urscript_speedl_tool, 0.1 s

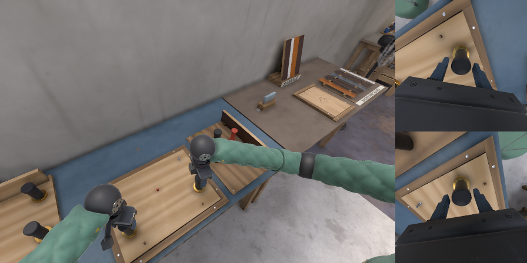R 32 697 377, 0 100 0, 37 0 -93, 56. L -232 697 195, 0 100 1, -100 0 8, 56. Base. Camera 795, 2 74 68, 100 -3 0

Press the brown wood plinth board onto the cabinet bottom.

speedl(in_tool([0.101, -0.048, -0.106, 0.16, -0.07, -0.55]), a=5) # right
rq_move(125) # right
speedl(in_tool([0.007, 0.022, -0.123, -0.08, -0.07, -0.79]), a=5) # left
rq_move(125) # left
set_base([0.000, 0.000, 0.00])
